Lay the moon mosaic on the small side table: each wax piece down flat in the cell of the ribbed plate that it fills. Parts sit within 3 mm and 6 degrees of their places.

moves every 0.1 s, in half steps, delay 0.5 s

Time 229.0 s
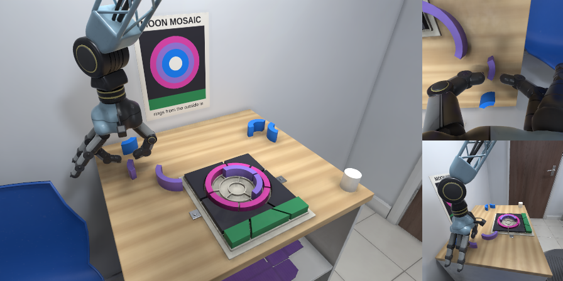C533 R445603386500600500407500464028t500473658i530625656m500524660r470624657e519455342

R500506500500500500500t500504500m500495500
Rt500504500m500495500
Rt500505500m500495500
Rt500501500m500501500
Rt500501498i500498502m500497498r500498501
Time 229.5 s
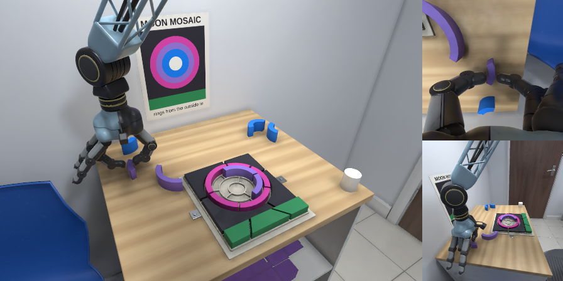C533 R445607386500600500407500463016t500477658i530625656m500517660r470624657e517458343

Rt500501498i500495505m500496497r500493506
Rt500502498i500493506m500494497r500493506
Ri500492506m500496499r500493506
Rt500503499i500493506m500496499r500492506
Ri500492506r500492506
R500494500i500493505r500493505
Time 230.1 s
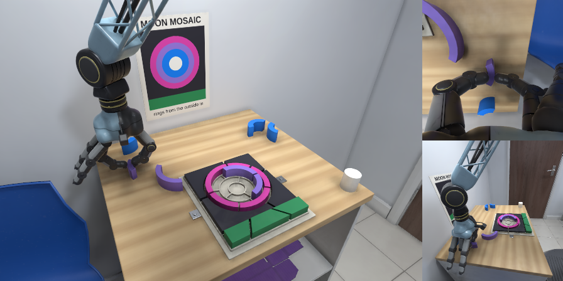C533 R445608386500600500407500464009t500481659i530624657m500513660r470624658e517459343

R500488500i500499501r500495503
R503472499
R507458498500502500500
R523454496500508500500r500498501
R541460492500516500500
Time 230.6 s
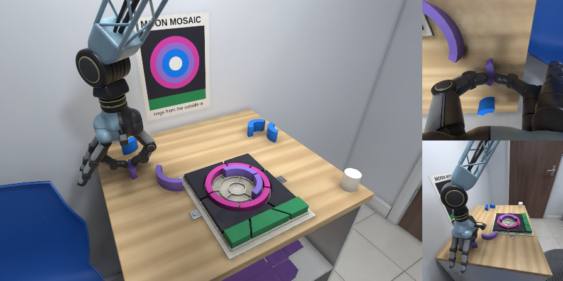C533 R445608386500600500407500464008t500480658i530615665m500512660r470612667e517458343

R567476487500524500500
R590490482498532499500
R608498479498538499500
R617498478500542500500
R621498475500544500500
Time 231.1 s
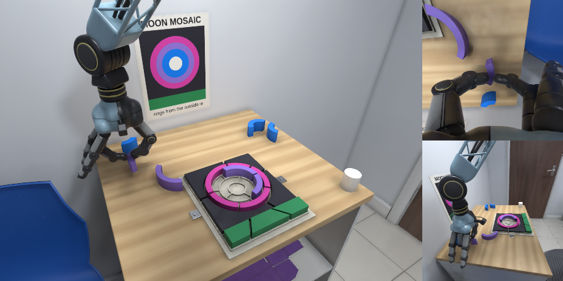C533 R447600386500600500406500466008t500481658i530613667m500512660r470607670e520453341

R620500476498542499500
R617500478498542499500
R610500479500540500500
R588498482500532500500
R567500487498524499500
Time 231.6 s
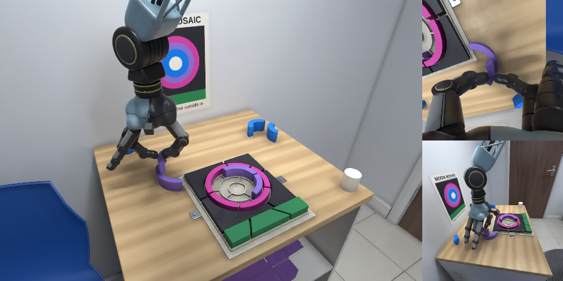C533 R471597381500600501400500495008t500481658i530613667m500512660r470606671e531439335

R540500491498514499500
R521500495
hold
R502500501
hold
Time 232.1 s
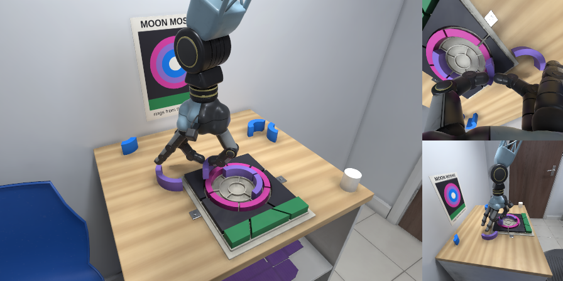C533 R500597375499600501405499531008t500481658i530613667m500512660r470606671e541429329

R500500500
R498500499500502500500
hold
hold
hold
hold
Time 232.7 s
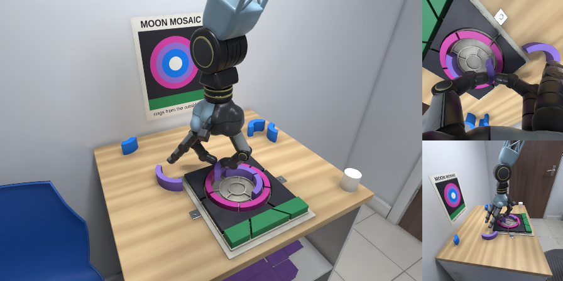C533 R505597374500600500407500537008t500481658i530613667m500512660r470606671e544428328

hold
R498500499503500499500
R497506501507500498500
R496514500509502499500
R498524499
R498528499
R499526502
R499520502
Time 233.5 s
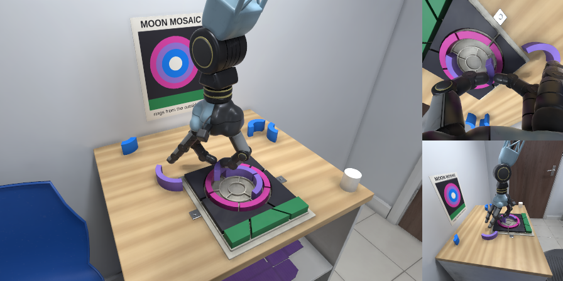C533 R505597374500600501407500538008t500481658i530613667m500512660r470606671e543428328

R502514501502500501500
R503510499
R501508498
R498506499
R500504500
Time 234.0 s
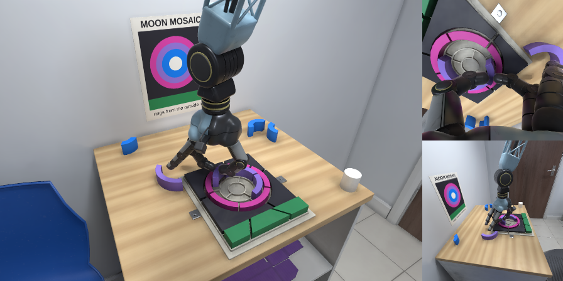C533 R504602374500600504408499539008t500481658i530613667m500512660r470606671e537431329

R500502500
R500502500
hold
hold
R500500500t500501500m500498499
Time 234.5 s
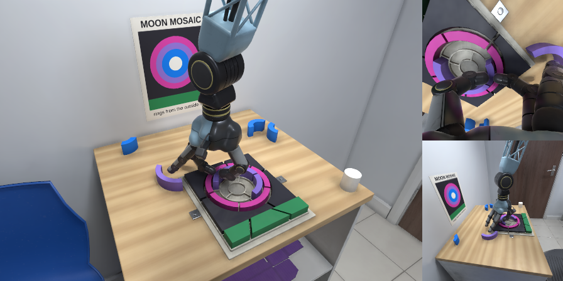C533 R505606374500600505408498539008t500481658i530613667m500512660r470606671e536432330

Rt500501500i500501500m500499500
Rt500499500i500501500m500501500
R500498500
R500494500t500498500m500502500
R500490500t500497500i500502498m500505500r500505497
R498480499t500494500i500507494m500509500r500512492
R496472499498496499500t500492500i500505496m500511500r500514490
R485474501497484501500t500489501i500506495m500511500r500512491e528492500
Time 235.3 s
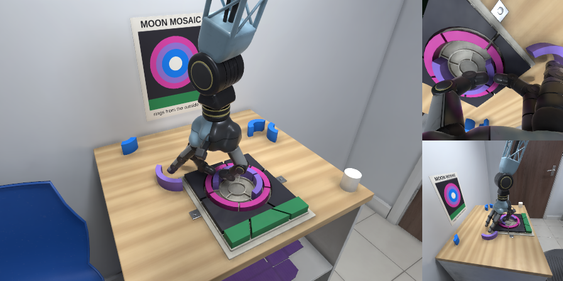C533 R505606374500600505408498539008t500480658i530614666m500512660r470606671e536432330

R471484502496472500500t500492500i500505496m500509500r500508494e532504512
R452494501491454501500t500496500i500505496r500505496e528522528
R434498501487436500500t500500499i500505496
R420500502484424498500i500505496r500501499
R414502502482420497500i500505496
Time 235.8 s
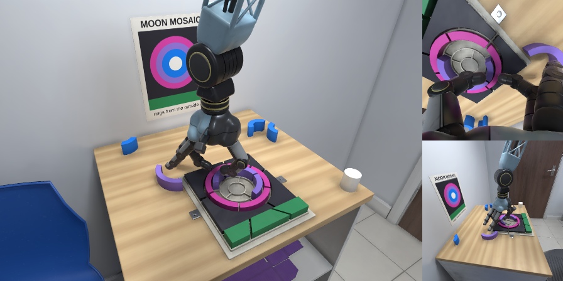C533 R504601374500600504407499536025t500474658i530614666m500522660r470618663e537430328

R412502501484420496500i500505496
R416502501487424495500i500505495
R430500499489438494500
R449500500494454493500i500504496
R470500500497472497500i500503497
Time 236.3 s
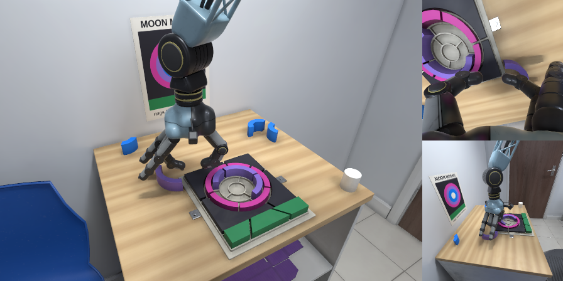C533 R488599374501600494401500484037t500469658i530619662m500529660r470624657e543436336

R484500498498486499500i500503497
hold
R500500500500500500500i500503497
Ri500503497
Ri500503497
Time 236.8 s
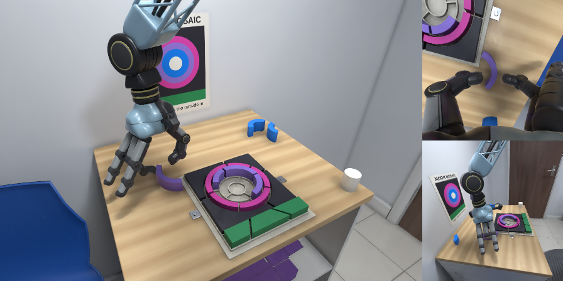C533 R470600374511599488426500433037t500469658i530620661m500529660r470625657e537450344

Ri500503497
hold
Ri500505496
hold
hold
R500504500t500503500i500506494m500496500
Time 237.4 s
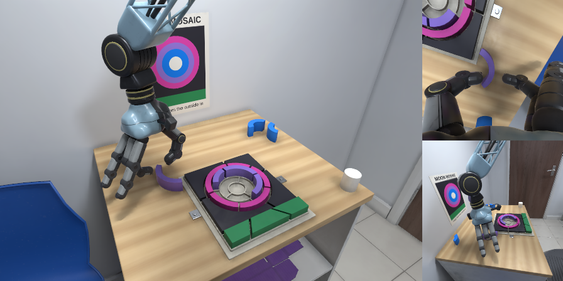C533 R469600374512598487428500430037t500469658i530617664m500529660r470625657e535451345

R500510500t500505500m500495500
R500516500m500495500
R500520500m500495500
R500522500t500503500m500495500
R500522500m500495500
R500518500t500503500m500495500
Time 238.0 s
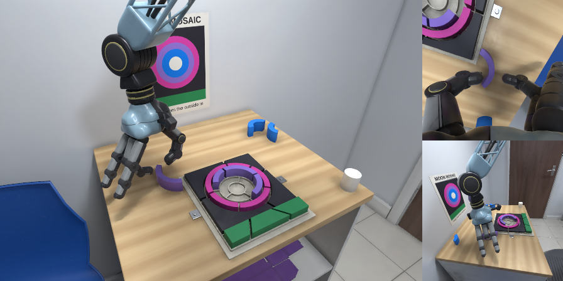C533 R469600374512598487428500430037t500469658i530621661m500529660r470625657e535451345

R500514500t500504500m500495500
R500510500t500504500m500495500
R502508501t500504500m500495500
Rt500504500m500495500
Rt500504500m500495500
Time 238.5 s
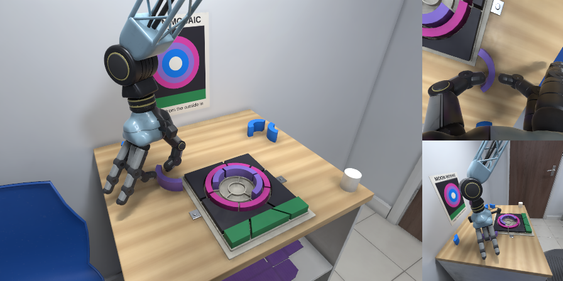C533 R469605374512598487428500430022t500475658i530619662m500520660r470625657e534455347

Rt500505500m500500499
Rt500501498i500505496m500497498r500499501
Rt500501498i500501499m500495497r500495504
Ri500498501r500493506
Rt500502499i500496503r500493506
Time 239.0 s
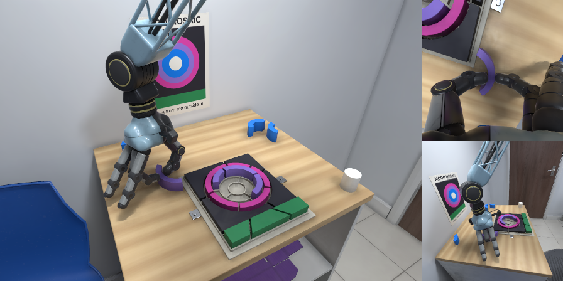C533 R469608374512598487428500430011t500480658i530619662m500513660r470625657e533456348

Ri500498502r500492506
R500500500r500493505
R500496500i500501499
R500488500r500495503
R500468500i500499501r500495503
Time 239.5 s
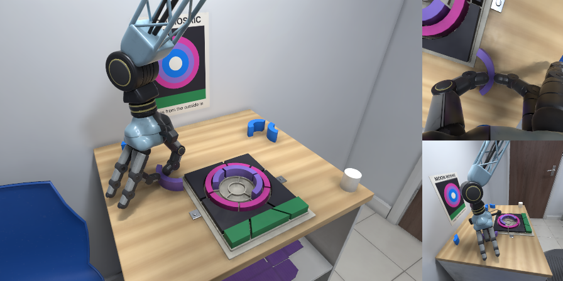C533 R469608374512598487428500430008t500481658i530618663m500512660r470620661e533456347

R501450498i500497502m500496499r500495503
R501442498
R501446498i500499500r500497502
R507462498500498500500i500499501
R518478492499496497500t500503498i500497502e519484494
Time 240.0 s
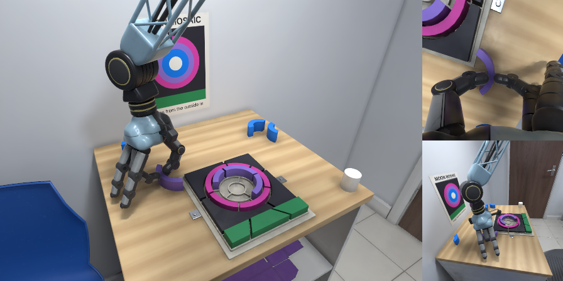C533 R469607374512599487428500430008t500480658i530614666m500512660r470611667e533456347

R540492483499490497500
R563498474500484500500i500501499
R589500463500480500500i500500499
R604498456500476500500
R612500452498474499500i500497502
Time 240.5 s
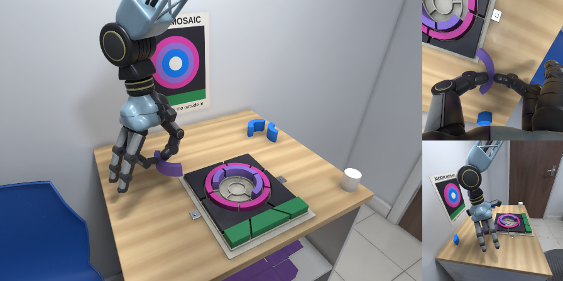C533 R470594374512599488429500430008t500480658i530612667m500511660r470606671e537447343

R609498453498474499500i500497502
R596498459498478499500
R578498467498482499500
R551500478499488497500
R528500489501494498500
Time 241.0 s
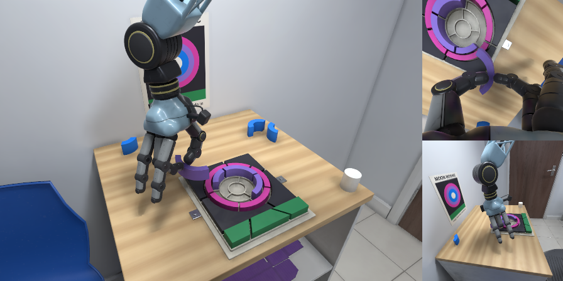C533 R485593367514598490438500421008t500480658i530609669m500511660r470605671e548439339

R510504495
R503508499
R500512500
R500514500
R500510500
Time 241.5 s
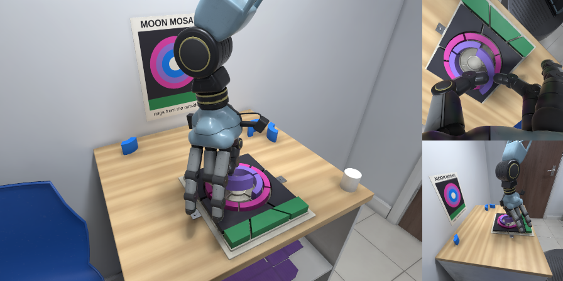C533 R510593357515599492456500410008t500480658i530606671m500511660r470605671e560430332

R500506500
R500502500
hold
hold
hold
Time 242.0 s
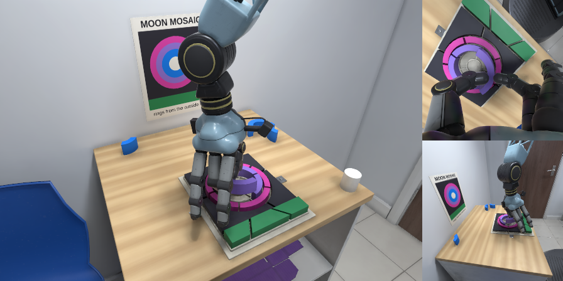C533 R512595356516598493457500410008t500480658i530606671m500511660r470605671e559431333

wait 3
R500500500500498500500
hold
hold
R500506500499500502500
R498514499e507512509
R498524499501500503500
R498528499501500503500
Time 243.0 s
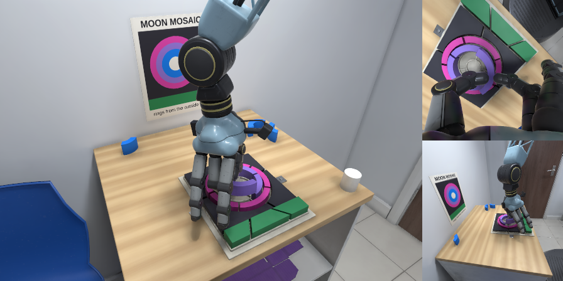C533 R512596356516598493457500410008t500480658i530606671m500511660r470605671e559432333

R498526499
R500520500
R500514500
R500510500
R500508500
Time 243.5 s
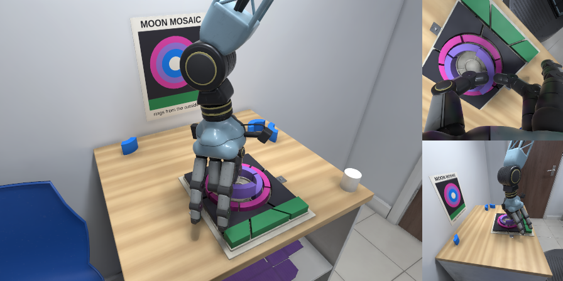C533 R511599356515599493458500409008t500480658i530606671m500511660r470605671e559434335

R500506500
R502504501
R502504501
hold
hold
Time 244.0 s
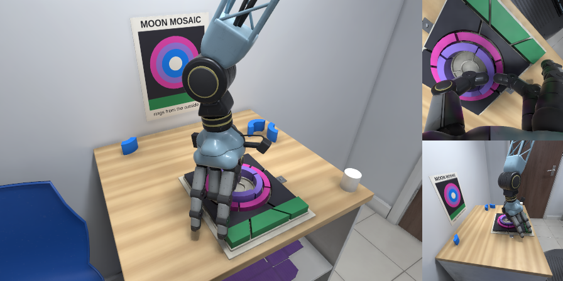C533 R511604356514599493458499409008t500480658i530606671m500511660r470605671e557437338

hold
R502498501
R502494501
R502482501
R500470500t500502500m500495497
